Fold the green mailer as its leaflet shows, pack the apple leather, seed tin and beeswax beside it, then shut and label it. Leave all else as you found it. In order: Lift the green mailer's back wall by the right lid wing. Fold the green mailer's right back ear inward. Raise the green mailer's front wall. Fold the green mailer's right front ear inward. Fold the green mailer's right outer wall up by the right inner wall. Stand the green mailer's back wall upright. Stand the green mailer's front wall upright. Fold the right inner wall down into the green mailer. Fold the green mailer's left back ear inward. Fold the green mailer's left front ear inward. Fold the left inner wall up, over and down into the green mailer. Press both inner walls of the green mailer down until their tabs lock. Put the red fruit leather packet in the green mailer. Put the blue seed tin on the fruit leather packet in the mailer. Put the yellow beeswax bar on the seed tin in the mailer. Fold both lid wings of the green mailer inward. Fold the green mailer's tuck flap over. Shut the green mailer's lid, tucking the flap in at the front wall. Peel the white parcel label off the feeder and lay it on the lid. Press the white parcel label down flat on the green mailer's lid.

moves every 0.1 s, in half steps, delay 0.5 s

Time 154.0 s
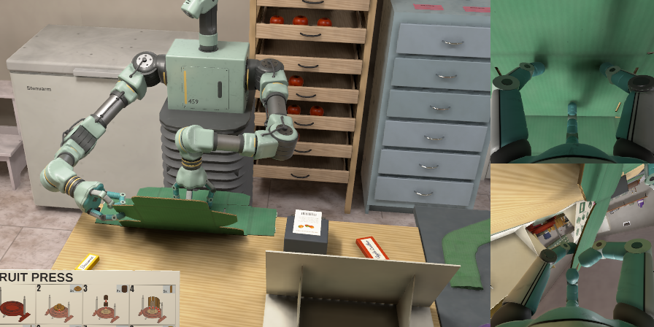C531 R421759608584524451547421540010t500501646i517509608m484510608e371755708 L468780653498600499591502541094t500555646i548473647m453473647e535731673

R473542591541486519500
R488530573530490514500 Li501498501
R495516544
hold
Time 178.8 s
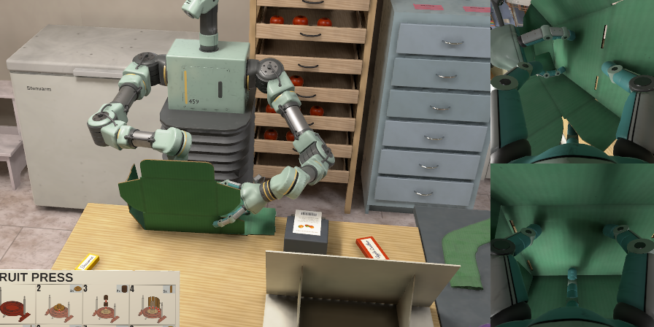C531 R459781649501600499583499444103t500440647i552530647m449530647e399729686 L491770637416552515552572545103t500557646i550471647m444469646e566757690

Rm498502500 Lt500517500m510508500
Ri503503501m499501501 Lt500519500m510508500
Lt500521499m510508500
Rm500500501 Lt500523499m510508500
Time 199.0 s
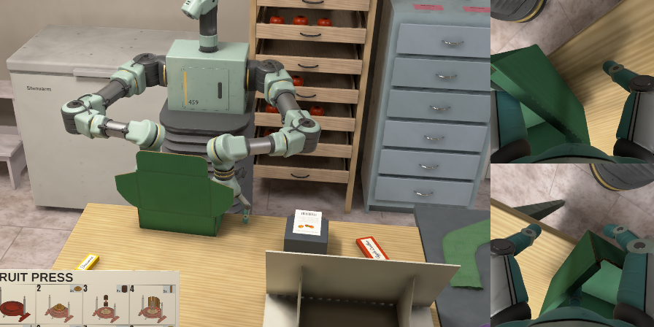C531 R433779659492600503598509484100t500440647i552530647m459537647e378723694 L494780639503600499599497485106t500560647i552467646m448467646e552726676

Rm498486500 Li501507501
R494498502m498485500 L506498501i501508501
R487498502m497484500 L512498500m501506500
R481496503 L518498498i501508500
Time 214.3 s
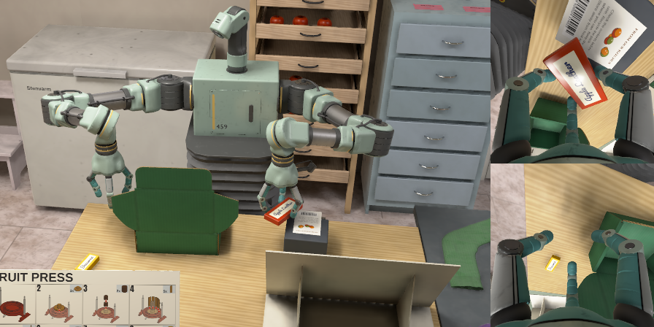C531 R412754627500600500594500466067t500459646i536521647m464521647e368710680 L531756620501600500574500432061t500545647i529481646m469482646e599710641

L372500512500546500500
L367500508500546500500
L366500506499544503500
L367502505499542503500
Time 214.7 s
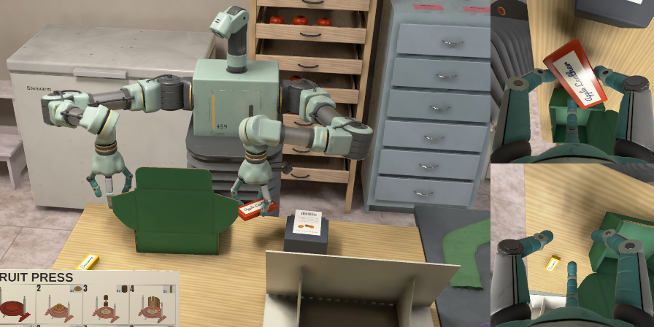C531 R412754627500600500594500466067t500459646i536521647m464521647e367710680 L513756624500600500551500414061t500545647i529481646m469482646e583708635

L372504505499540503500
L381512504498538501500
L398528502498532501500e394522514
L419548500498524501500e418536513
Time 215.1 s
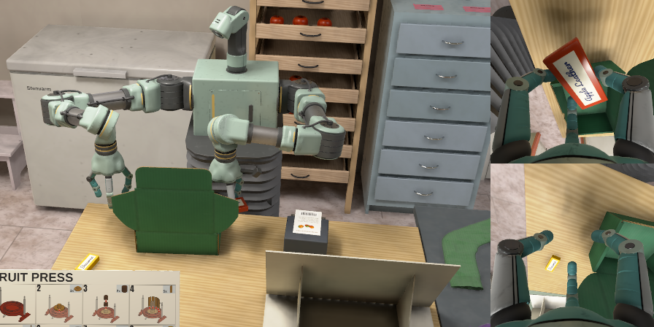C531 R412754627500600500594500466067t500459646i536521647m464521647e367710680 L492756625501600500528500404061t500545647i529481646m469482646e564706631

L445572500500516500500e442554509
L466586499
L482586498
L490576499
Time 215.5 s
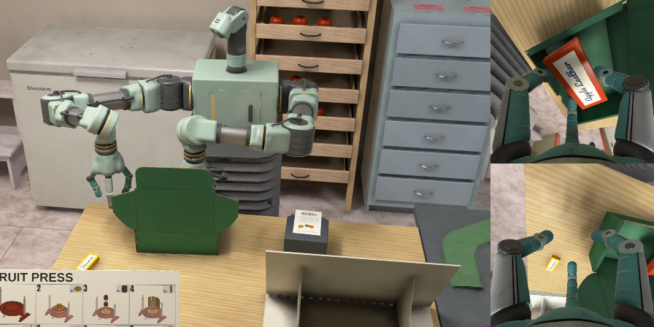C531 R412754628500600500594500466067t500459646i536521647m464521647e368710680 L471758625500600500506500400061t500545647i529481646m469482646e543704631

L496558501
L498540501
L501524502
hold
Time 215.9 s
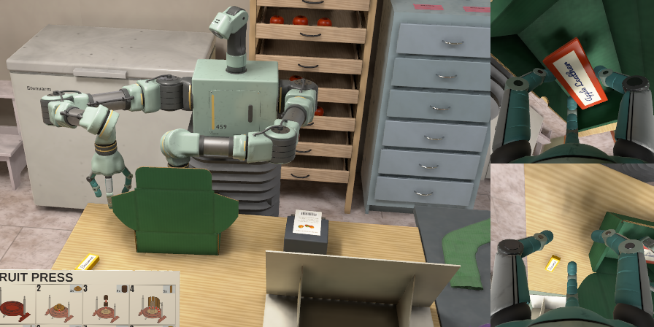C531 R412754628500600500594500466067t500459646i536521647m464521647e368710680 L461770625501600501496501400061t500545647i529481646m469482646e532711633

L502502503498500501500
hold
hold
hold
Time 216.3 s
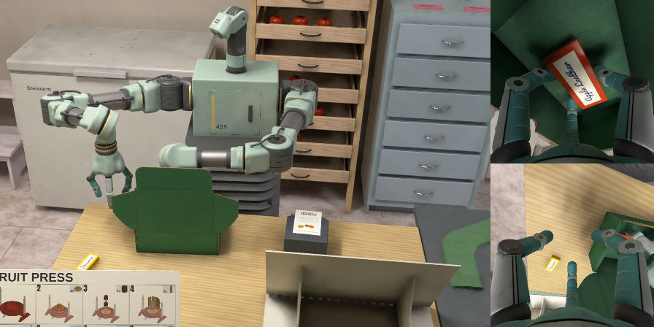C531 R412754627500600500594500466067t500459646i536521647m464521647e368710680 L460779624501600500496500400061t500545647i529481646m469482646e530718633

Lt500493499i499504499m500504499
Lt500501500i499500500m501500500
Lt500501500i501499500m499499500
Lt500502500i503499500m497499500
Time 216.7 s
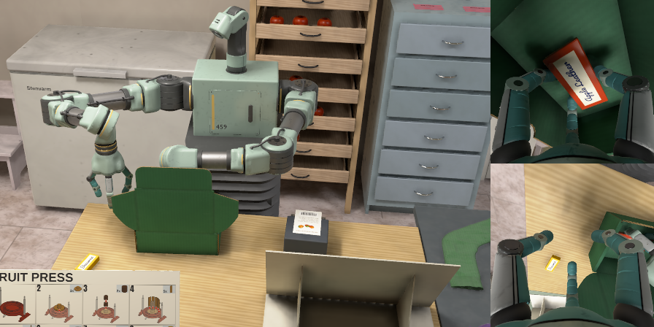C531 R412754628500600500594500466067t500459646i536521647m464521647e368710680 L460780624500600500496500400061t500545647i529481646m469482646e530719633

Lt500503500i504499500m496499500
Lt500508500i512495500m488494500
Lt500509500i513494501m485492500
Lt500504500m484492500
Lt500498500m488494500
Lm494497500
L506474498i502500500m502501500
L514430493i502500500m505502500
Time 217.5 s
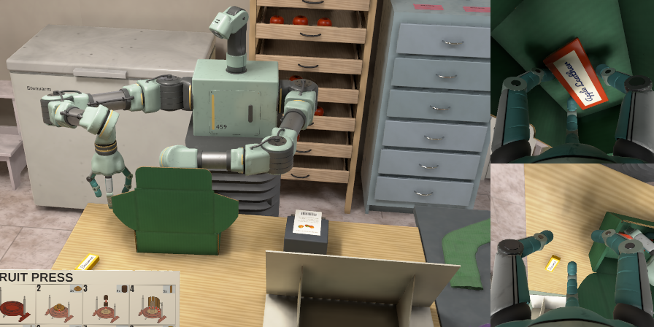C531 R412754628500600500594500466067t500459646i536521647m464521647e368710680 L460780624500600500496500400071t500550647i534479646m466480646e530720633

L525390486
L536374486
L557386489i499500500
L583416496t500496500i495503500m505503500
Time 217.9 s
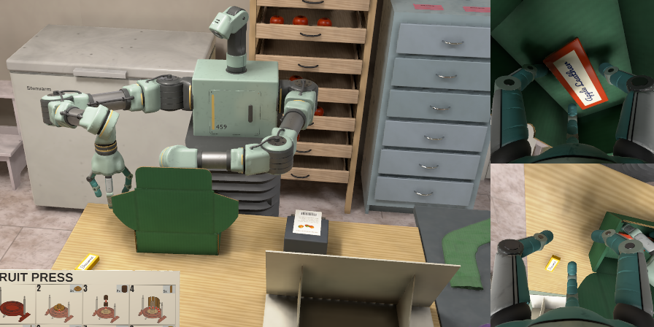C531 R412754628500600500594500466067t500459646i536521647m464521647e368710680 L460780624500600500496500400091t500553647i543474647m450472646e530719633

L612448499t500497500i497502500m503502500e601476487
L633472502i496502500m504503500
L645488503t500493499i492505499m508505499
L651494504t500499500i500499500m501501500
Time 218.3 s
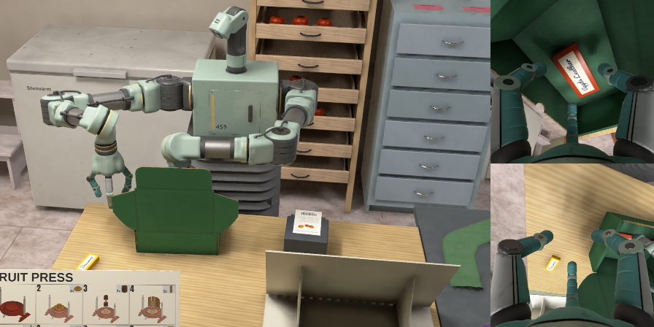C531 R412754627500600500594500466067t500459646i536521647m464521647e368710680 L463767622500600500496500400088t500552647i545474647m454473646e533710633

L651498502i502499500
L649498498
L645498484i502499500
L638498463
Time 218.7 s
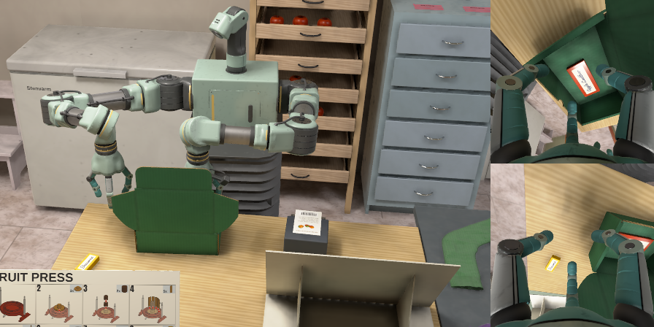C531 R412754628500600500594500466067t500459646i536521647m464521647e368710680 L478756622500600499496499400081t500549647i542476647m458475646e548703631

L632498443
L626498425
L624498419
L625498416500500500500
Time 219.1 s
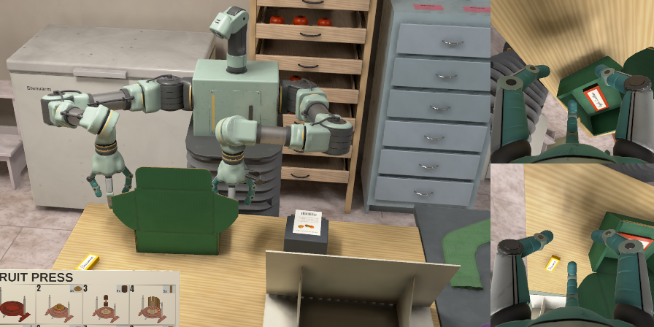C531 R412754628500600500594500466067t500459646i536521647m464521647e368710680 L502756622500600499496499400078t500548647i541476647m459477646e572704632

L626498415
L626496415
L626496415
L625498416
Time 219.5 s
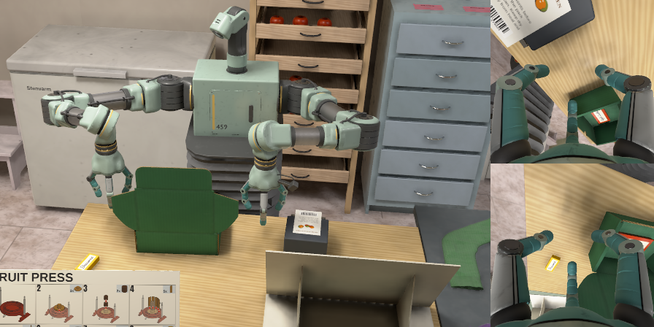C531 R412754628500600500594500466067t500459646i536521647m464521647e368710680 L524756614500600500496500400079t500548647i541476647m459477646e590703638

L626498415
L625498416
L623500418
L619508423
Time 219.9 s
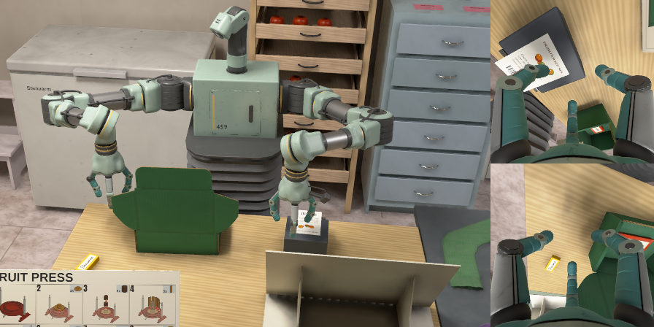C531 R412754628500600500594500466067t500459646i536521647m464521647e367710680 L543756600500600500496500400079t500548647i541476647m459477646e600702643

L604532432
L580568448
L555578467
L530558483
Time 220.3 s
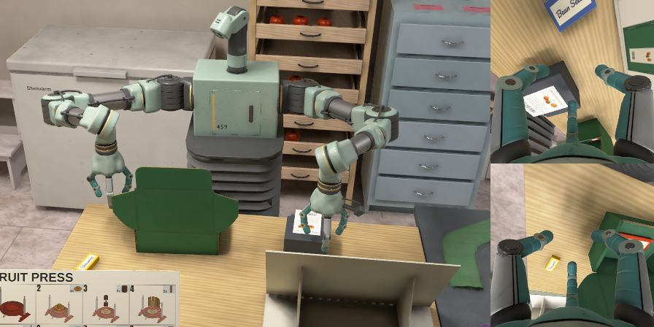C531 R412754628500600500594500466067t500459646i536521647m464521647e367710680 L563756586500600500496500400079t500548647i541476647m459477646e603701645

hold
hold
hold
hold
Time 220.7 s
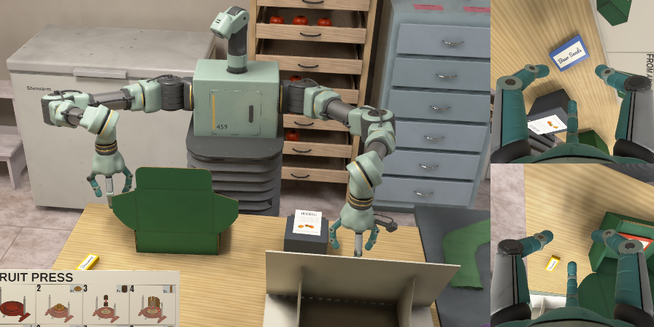C531 R412754628500600500594500466067t500459646i536521647m464521647e367710680 L581761575499600500496500400079t500548647i541476647m459477646e600703643

L501524502
L502548499
L503556501
L503550501t500496500i496502500m504502500
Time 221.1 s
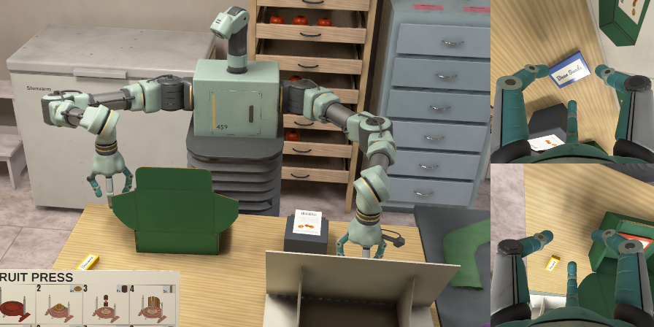C531 R413754627500600500594500466067t500459646i536521647m464521647e367710680 L584768572500600500496500400079t500548647i541476647m459477646e599708642

L501540502t500497500
L501534502t500493499i492505499m508505499
L499522503t500499500i499501500m501500500
Lt500495499i495503499m505503499
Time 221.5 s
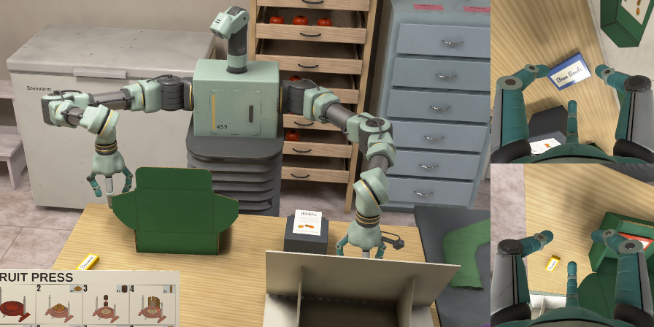C531 R412754628500600500594500466067t500459646i536521647m464521647e367710680 L584771572500600500496500400079t500548647i541476647m459477646e599710642

Lt500500501i501499501m498499501
L501500504t500496500i497502500m503502500
Lt500496501i496502501m503502501
Lt500495500
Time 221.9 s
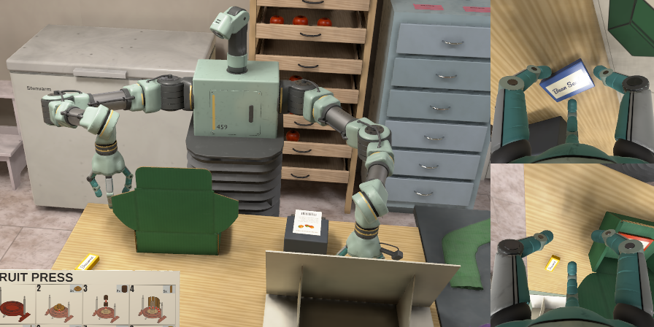C531 R412754627500600500594500466067t500459646i536521647m464521647e367710680 L585779572500600500496500400071t500544647i537478646m463479646e599714641

Lt500495500i496502500m504502500
Lt500498499i498501499m502501499
Lt500495498i493504498m507503498
Lt500492498i489506497m511506497
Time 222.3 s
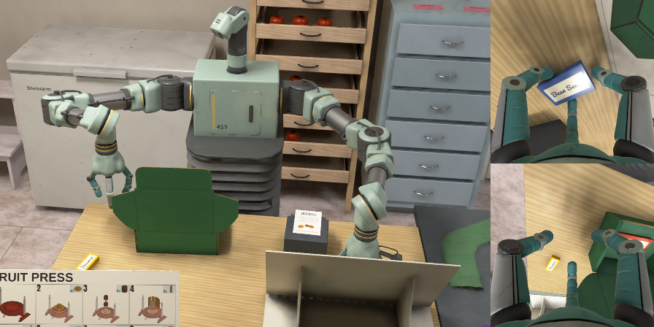C531 R412754627500600500594500466067t500459646i536521647m464521647e367710680 L585781572500600500496500400066t500541647i535479647m465480646e599715641

Lt500490498i488507497m512507497
L501496502t500491498
L501488502
L499480503i488506497
L499464503m512506497
L501448504
L501426504
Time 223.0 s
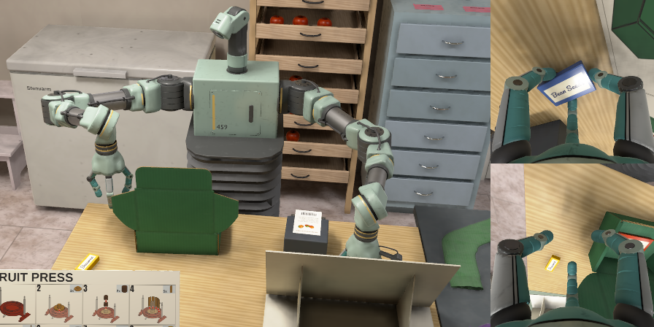C531 R412754627500600500594500466067t500459646i536521647m464521647e367710680 L585781572500600500496500400058t500536646i532482646m468482646e599715641

L501408504
L499394503
L499394503
L499420503
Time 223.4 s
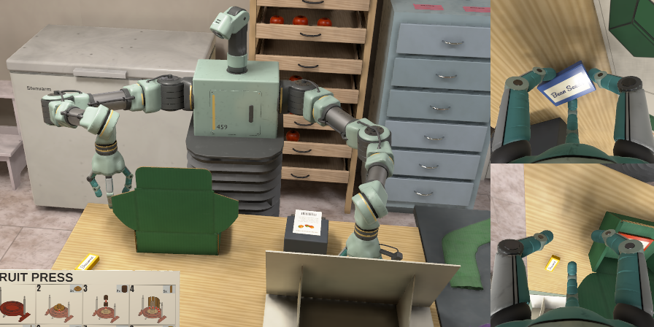C531 R412754627500600500594500466067t500459646i536521647m464521647e367710680 L585779572500600500496500400057t500536646i532482646m468482646e599714641

hold
hold
hold
hold
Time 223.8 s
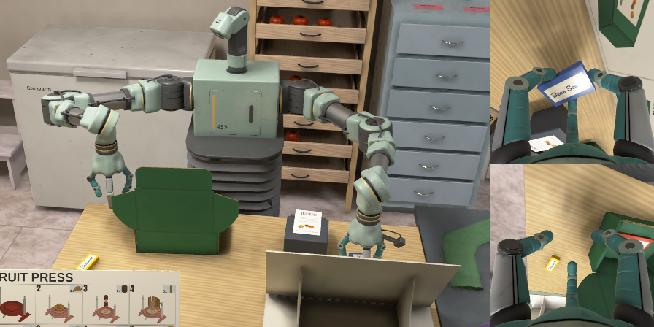C531 R413754628500600500594500466067t500459646i536521647m464521647e367710680 L585766572500600500496500400057t500536646i532482646m468482646e599706642

B500499500
B497492500
B492479500
Lm512505497 B487464501
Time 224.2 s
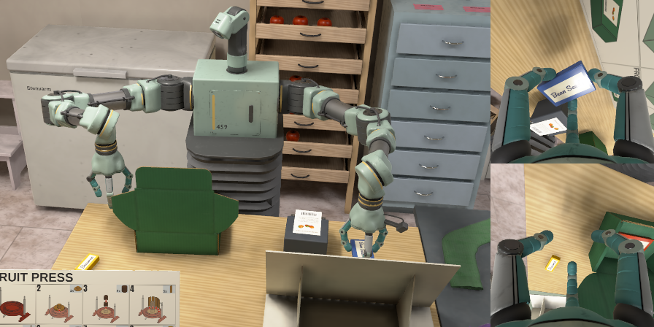C531 R412754628500600500594500466067t500459646i536521647m464521647e367710680 L585756572500600500496500400057t500536646i532482646m468482646e597701642

B483453501
B481448500
B481448500
B483453501
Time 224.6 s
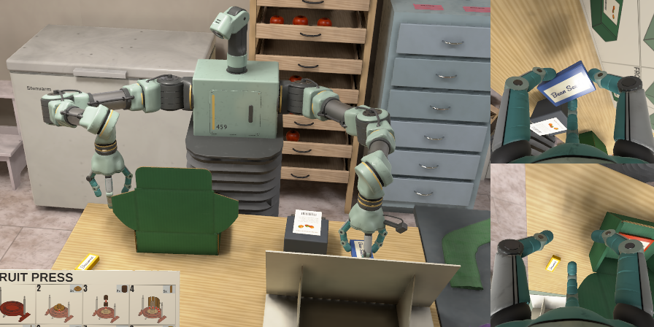C531 R411754628500600500594500466067t500459646i536521647m464521647e366710680 L584757572499600500496500400057t500536646i532482646m468482646e596701642

B487464501
B492478500
L510502501
hold
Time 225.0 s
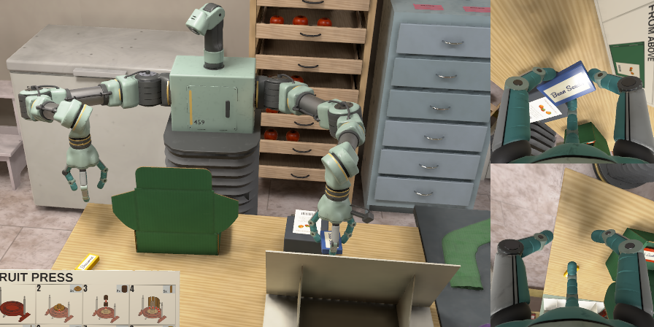C531 R390754637501600500594499466067t500459646i536521647m464521647e348710688 L562755581500600500496500400057t500536646i532482646m468482646e578700650

hold
hold
Li487505496m512505497
hold
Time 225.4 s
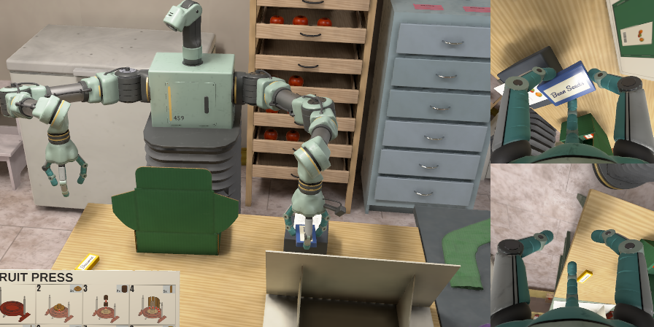C531 R376754642501600500594499466067t500459646i536521647m464521647e333710693 L549756587501600500496500400057t500536646i532482646m468482646e562701656

hold
hold
hold
hold
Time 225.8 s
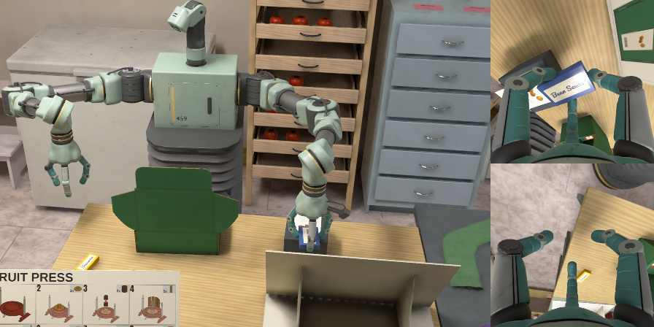C531 R378754641500600500594500466067t500459646i536521647m464521647e333710693 L551757586500600500497500400057t500536646i532481646m468482646e563701656

hold
hold
R508500476 L470496531500480500500
R517504446 L441496560500462500500
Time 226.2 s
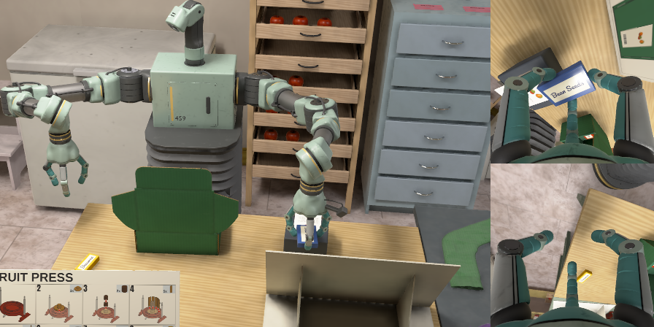C531 R378754642500600500594500466067t500459646i536521647m464521647e332710694 L550756586500600500497500400057t500536646i532481646m468481646e562701656

R525508422 L417496585500446500500
R529510412 L409498595500438500500
R529510409 L404496598500436500500
R528510408 L401496600501434502500m513504497
R528510408 L399496597501432502500
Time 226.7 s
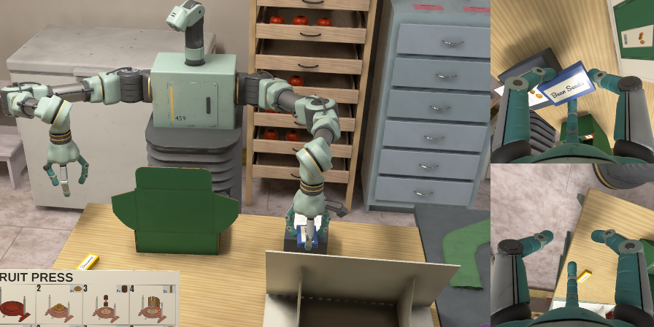C531 R378754641500600500594500466067t500459646i536521647m464521647e333710693 L549756587500600500499500400057t500536646i532481646m468481646e563701657

R528510408 L394496590501430502500
R528510408 L387496576500428500500
R529508409498502501500 L378498562501426502500
R528510410 L372500545501428502500
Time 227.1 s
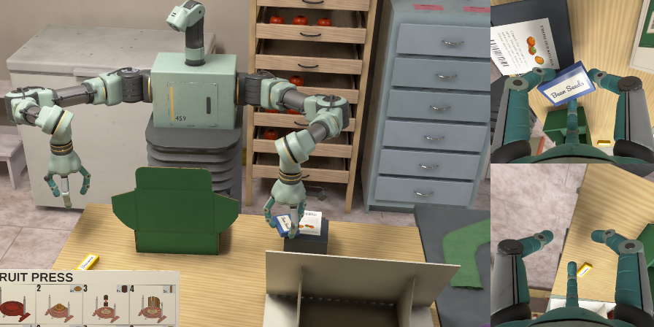C531 R382756627500600500594500466067t500459646i536521647m464521647e340710683 L535756600501600499529499404057t500536646i532481646m468481646e571701662

R529510412 L368500531501432502500
R531514420 L363500520501438502500
R538518430 L362500511500440500500
R542526444 L361500510500442500500
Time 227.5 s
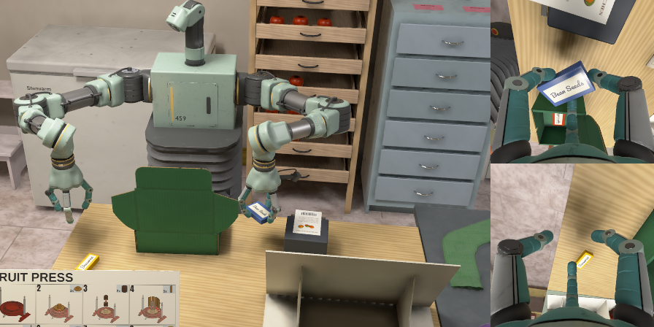C531 R387758612500600500594500466067t500459646i536521647m464521647e350710672 L518756614500600499562499422057t500535646i532481646m468481646e571703661

R548530457 L363502506500444500500
R550534463 L373514506501450502500
R550534467 L391528504501458502500
R540524477 L418552503500472500500
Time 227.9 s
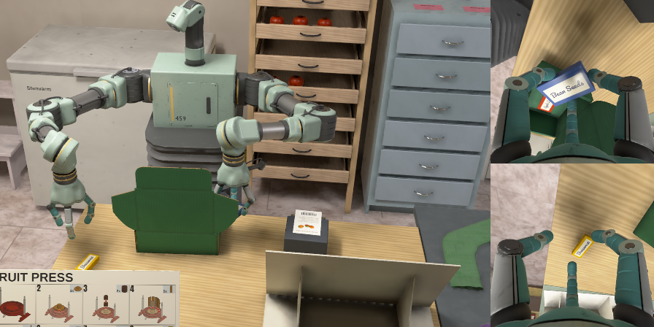C531 R391760598500600501594500466067t500459646i536521647m464521647e363709662 L497756620500600500587500451057t500535646i532481646m468481646e559706654

Re540510484 L445572500498482501500e446566490
L468580499498492501500
R504498502 L483574499
L491558501
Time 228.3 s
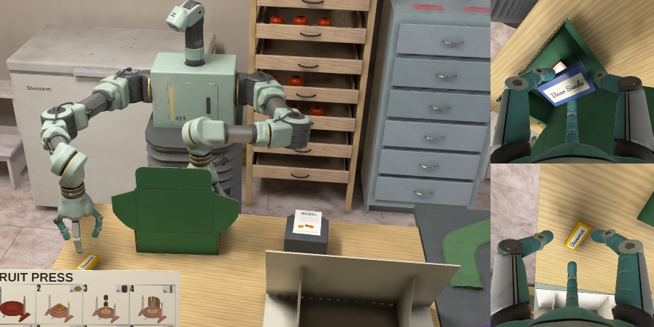C531 R398765589500600500594500466067t500459646i536521647m464521647e375711656 L475757620500600500598500480057t500535646i532481646m468481646e539708647

L497542502
L501524502t500494499i486505497
hold
L501502502
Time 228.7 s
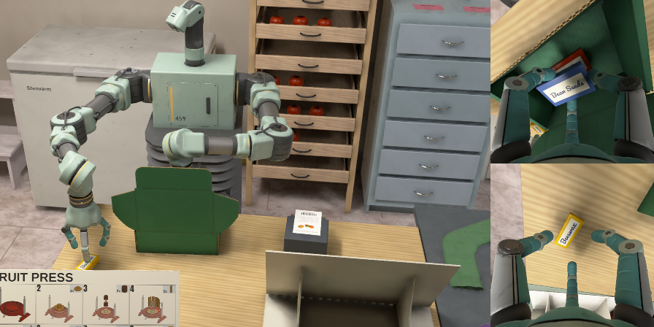C531 R403768586500600500594500466067t500459646i536521647m464521647e381713653 L464767620500600500600500493057t500535646i532481646m468481646e529716645

hold
hold
R501524502 Lt500495498i489504497m511504497
R501546502 L502492503t500498499i496501499m504502499
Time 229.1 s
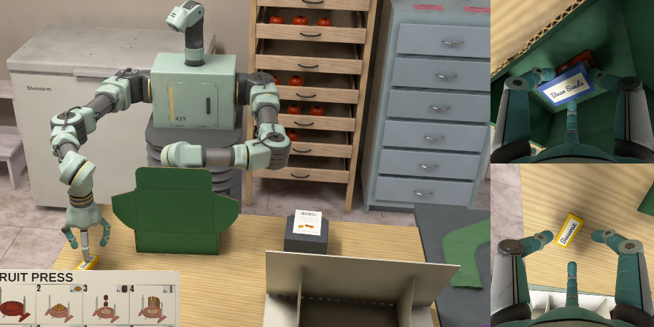C531 R403768586500600500594500466067t500459646i536521647m464521647e381713653 L462776620500600500600500493057t500535646i532481646m468481646e528723645

R502556503 L505456508496500501500t500501500i501500500m499500500
R502548503t500504500i496498500m504498500 L511414514491502501500
R501540504 L524386518487512499500t500502500i502499500m499499500
R501532504t500508500i492496500m508496500 L534386519487524499500t500503500i502498500m498498500
R501522504t500512500i490494500m511494500 L542410513489536498500
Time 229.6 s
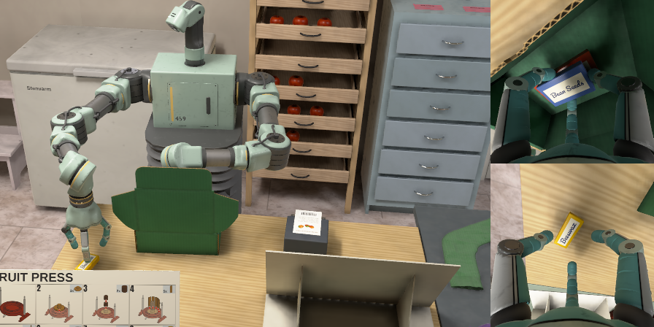C531 R403769586500600500594500466067t500459646i536521647m464521647e381714653 L462776620500600500600500493058t500536646i532481646m468481646e528723645

Rt500512500i490494500m511494500 L548438507491544497500t500503500i501499500m499499500
Rt500502499i497498499m503498499 L549460502491548497500
Rt500502498i495497497m504497497 L550470501491550497500i500501500
R502496503t500506497i492494496m507494496 L552474499492550495500m500501500
